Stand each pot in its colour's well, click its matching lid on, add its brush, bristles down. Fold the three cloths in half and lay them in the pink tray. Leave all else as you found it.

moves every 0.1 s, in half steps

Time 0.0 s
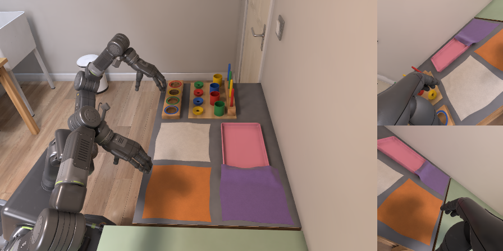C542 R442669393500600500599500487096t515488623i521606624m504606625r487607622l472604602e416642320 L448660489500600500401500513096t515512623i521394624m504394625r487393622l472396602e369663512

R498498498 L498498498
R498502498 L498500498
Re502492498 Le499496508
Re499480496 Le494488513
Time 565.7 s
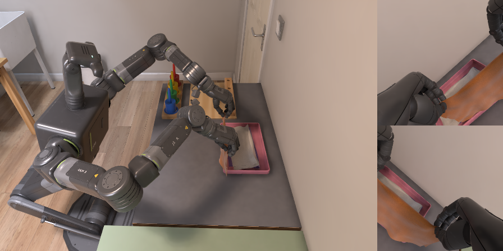C542 R526678417512599501599488508000t515546621i521559625m504557624r487554622l473556609e445646352 L528678466511599498402512518000t516456622i521442625m503443625r488448622l473446609e456634539

R560496545 L558496547
R561496543501500494500 L561496543499500496500
R561496539 L563498539499500494500e508516497
R564498533501502494500 L564498533e512512488
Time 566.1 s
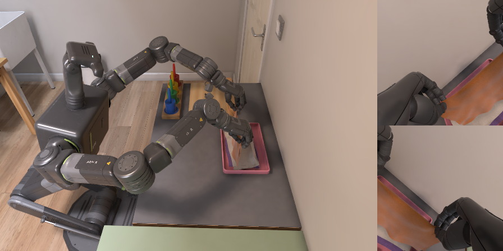C542 R540678426514599502599486508000t515546621i521559625m504557624r487554622l473556609e451647367 L542678475515599497403515518000t516456622i521442625m503443625r488448622l473446609e457638540

R567498530501502492500 L565498529499500494500e517512480
R567498524499500492500 L567498524499500494500
R568500518501500492500 L566500519499498494500
R563496511501500492500 L561496511499498494500
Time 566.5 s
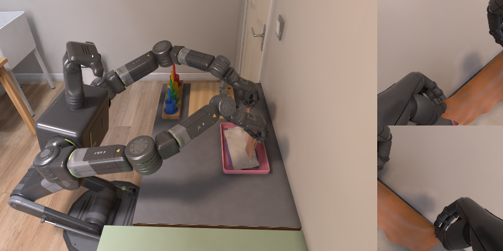C542 R553678431518598502598482507000t515546621i521559625m504557624r487554622l473556609e456649384 L556678480517598497403518517000t516456622i521442625m503443625r488448622l473446609e461641535

R552498505 L550496505499500494500
R534496501501500494500 L534496501
R518498499 L520498501501500496500
R507498495 L508496497
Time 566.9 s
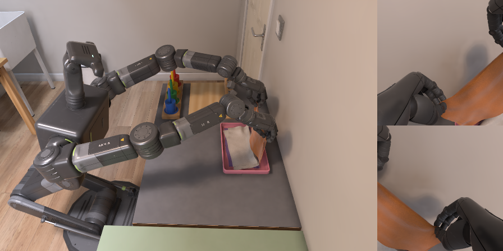C542 R563678432520598502598479508000t515546621i521559625m504557624r487554622l473556609e456651401 L565678481520598496404521517000t516456622i521442625m503443625r488448622l473446609e464644529

hold
hold
hold
hold
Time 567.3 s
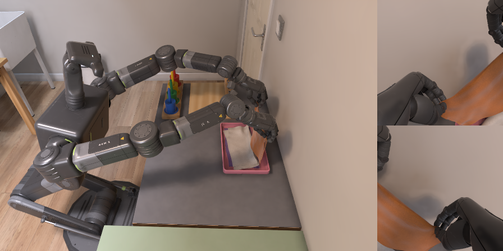C542 R563678432521598502597479507000t515546621i521559625m504557624r487554622l473556609e455651403 L565678481521598496404521517000t516456622i521442625m503443625r488448622l473446609e464644529

hold
hold
L496496497
L495496495
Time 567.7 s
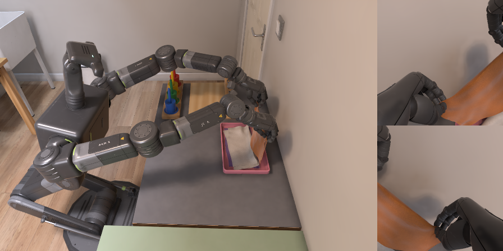C542 R563678432521598502597479507000t515546621i521559625m504557624r487554622l473556609e455651403 L565678481521598496404521517000t516456622i521442625m503443625r488448622l473446609e464644529

hold
hold
hold
hold
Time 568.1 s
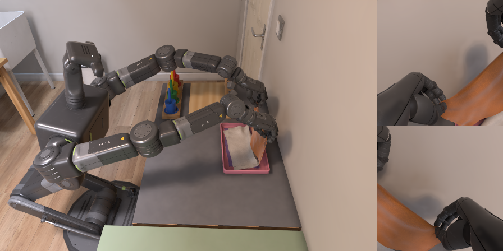C542 R563678432521598502597479507000t515546621i521559625m504557624r487554622l473556609e455651403 L565678481521598496404521517000t516456622i521442625m503443625r488448622l473446609e464644529

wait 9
R496500497502504498500 L500500500498496498500
R498504498505508495500 L504502501495494495500
R500506498505508493500 L504504501495492495500
R501506494505508493500 L504504499495490495500
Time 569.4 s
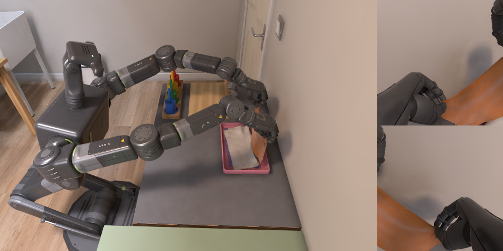C542 R564679432523597503597477504000t515546621i521559625m504557624r487554622l473556609e456652400 L565679481523597495404523514000t516456622i521442625m503443625r488448622l473446609e464644530

R501506496507508495500 L502504498493492495500
R500506498507508495500 L502504500493492493500
R500506498505508495500 L504504501495492493500
R500504498505508495500 L504504499495492495500
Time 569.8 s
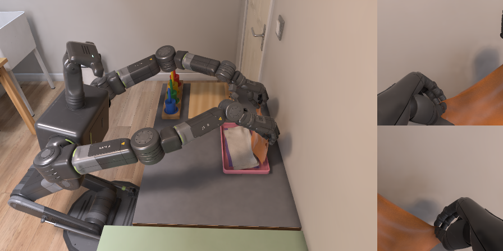C542 R565681432528596506596472496000t515546621i521559625m504557624r487554622l473556609e457653397 L567680481527596491404528506000t516456622i521442625m503443625r488448622l473446609e464645531

hold
R496498497502502498500 L498498498498498498500
hold
hold
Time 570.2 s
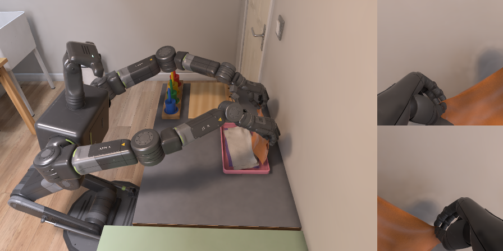C542 R566681432530595507595471493000t515546621i521559625m504557624r487554622l473556609e457654397 L568681481529595490404529503000t516456622i521442625m503443625r488448622l473446609e464646531

hold
hold
R492498497
R491498495
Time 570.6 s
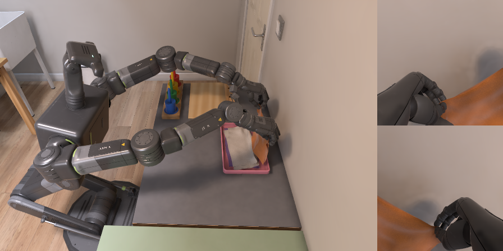C542 R566681432530595507595471493000t515546621i521559625m504557624r487554622l473556609e457654396 L568681481529595490404529503000t516456622i521442625m503443625r488448622l473446609e464646531

R493498493
hold
hold
hold
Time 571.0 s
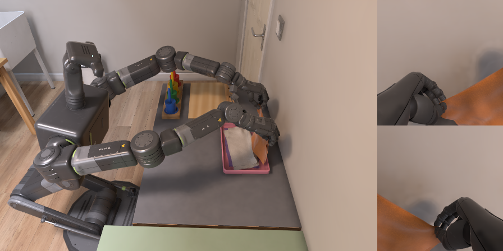C542 R565681432530595507595471493000t515546621i521559625m504557624r487554622l473556609e457654395 L568681481529595490404529503000t516456622i521442625m503443625r488448622l473446609e464646531

hold
hold
hold
hold
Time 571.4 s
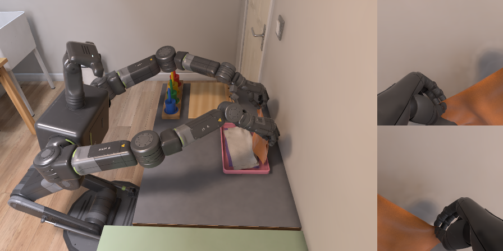C542 R565681432530595507595471493000t515546621i521559625m504557624r487554622l473556609e457654395 L568681481529595490404529503000t516456622i521442625m503443625r488448622l473446609e464646531

hold
hold
hold
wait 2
R497488495501500496500 L501488496501500496500e501494492
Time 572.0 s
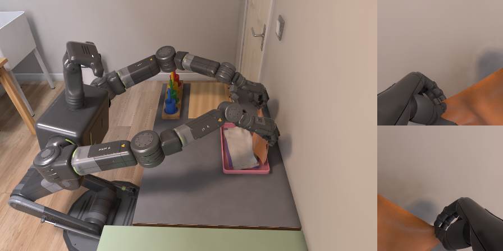C542 R565681432530595507595471493000t515546621i521559625m504557624r487554622l473556609e457654395 L568681481529595490404529503000t516456622i521442625m503443625r488448622l473446609e464646531

R501482494499500492500 L503482494501500492500
R505486493499500490500 L505486495501500490500
R506496497499500490500 L506496497499500492500
R506502497499500490500 L510500499499500492500
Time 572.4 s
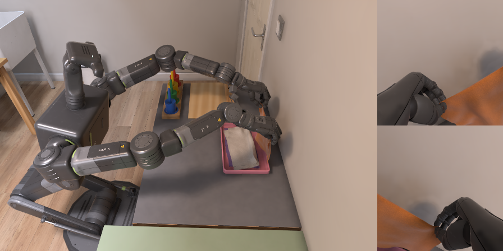C542 R567679431536593506593465493000t515546621i521559625m504557624r487554622l473556609e457654393 L570679480534593490406535503000t516456622i521442625m503443625r488448622l473446609e464645531

R506502499499500490500 L510502499499500490500
R503502496e499502504 L504504499
R498506498e499500508 L498506500
R494506497 L496506499
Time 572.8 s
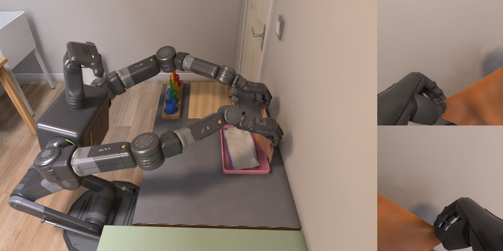C542 R569680431540592506592461494000t515546621i521559625m504557624r487554622l473556609e457654393 L572680480538592490408539503000t516456622i521442625m503443625r488448622l473446609e464646531

R494508497 L496506497
L498504498
hold
hold
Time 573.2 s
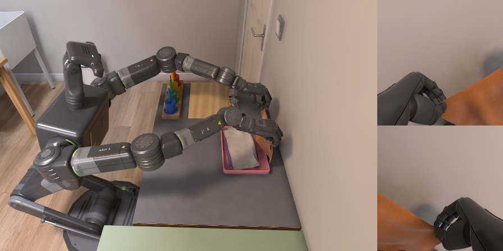C542 R569682431540592506592461493000t515546621i521559625m504557624r487554622l473556609e457654392 L572682480538592490408539503000t516456622i521442625m503443625r488448622l473446609e465647531

hold
hold
hold
hold
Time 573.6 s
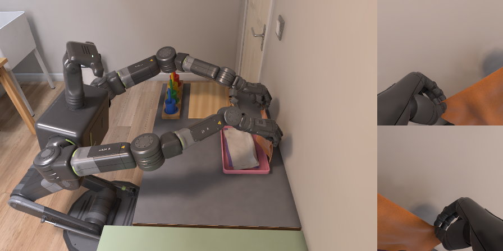C542 R569682431540592506592461494000t515546621i521559625m504557624r487554622l473556609e457654392 L572682480538592490408539503000t516456622i521442625m503443625r488448622l473446609e465647531

hold
hold
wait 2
R488500498 L488498498
R482500499502500502500 L482500499500498502500
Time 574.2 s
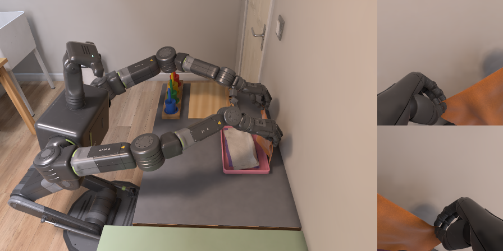C542 R569682431540592506592461494000t515546621i521559625m504557624r487554622l473556609e457654391 L571682480538592490408539503000t516456622i521442625m503443625r488448622l473446609e464646531

R478500499 L480500499
R478500499500500502500 L480500499502500502500
R478504499499500504500 L480502499501500504500
R478504497 L480502499499500504500
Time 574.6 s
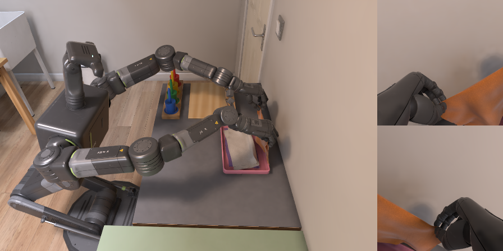C542 R565682431538592506593463493000t515546621i521559625m504557624r487554622l473556609e457653386 L567683480536593491407537503000t516456622i521442625m503443625r488448622l473446609e463646534

R478504499501500504500 L480502501499500504500
R478504499501500506500 L478504501501500504500
R480508499501500506500 L480506499501500506500
R482512499501500506500 L484510498
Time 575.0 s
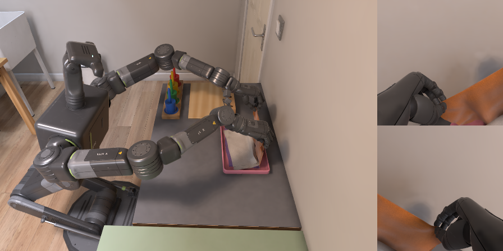C542 R561684431534594507594466493000t515546621i522559625m504557624r487554622l473556609e456653383 L563684481533594491406534502000t516456622i521442625m503443625r488448622l473446609e462646536

R484514498 L486512500499500504500
R484512498499500504500 L484514500499500504500e500500502
L488506498499500504500
R494500499
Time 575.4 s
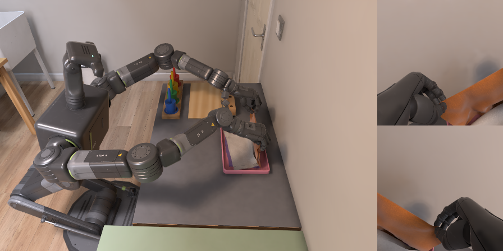C542 R558687431532595506595469493000t515546621i522559625m504557624r487554622l473556609e456654381 L561687481531595490405531502000t516456622i521442625m503443625r488448622l473446609e461645537

hold
L498498500
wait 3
R498496498
hold
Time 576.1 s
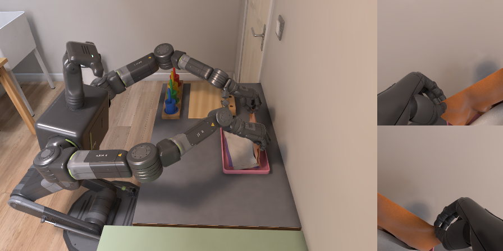C542 R558687432532595506595469493000t515546621i522559625m504557624r487554622l473556609e456654381 L561687481530595490405531502000t516456622i521442625m503443625r488448622l473446609e462646537

hold
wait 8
R496498499 L496500497
R492510499 L492510499
R486522498 L488522498
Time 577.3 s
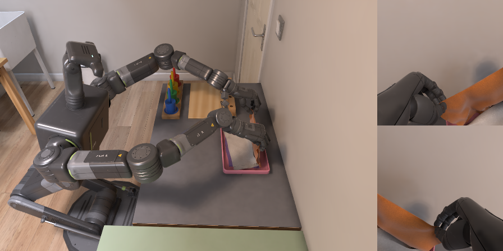C542 R558689432532595506595469493000t515546621i522559625m504557624r487554622l473556609e456654381 L560689481530595490405531502000t516456622i521442625m503443625r488448622l473446609e461646538

R480528499 L480528499
R474528498 L474526500
R466530499 L467526502
R464528499e495506475 L464528501
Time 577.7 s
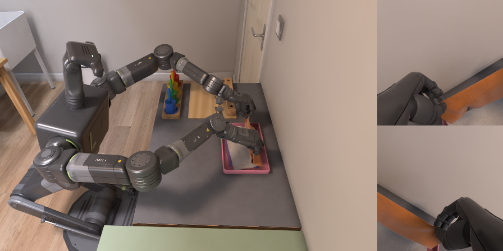C542 R553695432532595506595469493000t515546621i522559625m504557624r487554622l473556609e455657375 L556695481530595490405531502000t516456622i521442625m503443625r488448622l473446609e460648542

R470522500 L470524500
R478516499 L478518499
R482516499 L482514499
R484514500 L482512499
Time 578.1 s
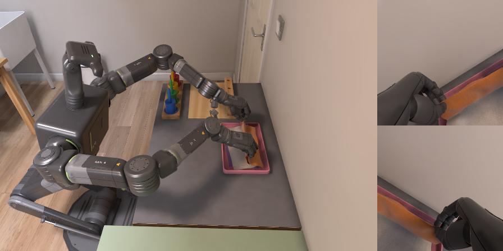C542 R548700432532595506595469493000t515546621i522559625m504557624r487554622l473556609e455658372 L550700481530595490405531502000t516456622i521442625m503443625r488448622l473446609e459650545

R488506498 L488506498
R492500499
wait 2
R498498498
hold
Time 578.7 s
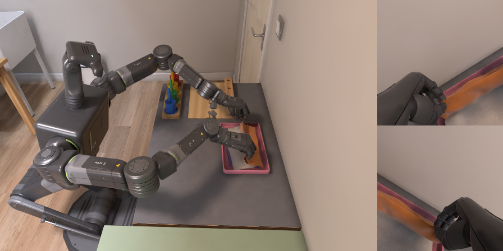C542 R547701432532595506595469493000t515546621i522559625m504557624r487554622l473556609e455658371 L549701481530595490405531502000t516456622i521442625m503443625r488448622l473446609e458651545

hold
hold
R484510500 L482510499e497498504
R470522500 L468522500
R464528499 L465526501
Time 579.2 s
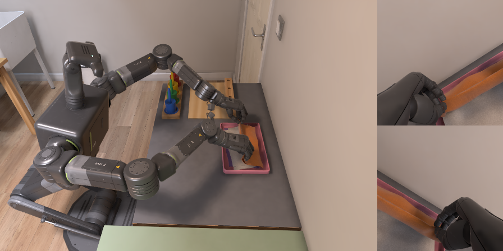C542 R544703432532595506595469493000t515546621i522559625m504557624r487554622l473556609e454659369 L546703481530595490405531502000t516456622i521442625m503443625r488448622l473446609e457651547

R466528499 L467526502
R470528500 L470526500
R476524501e497508492 L474526500
R482518499e499504496 L482518499
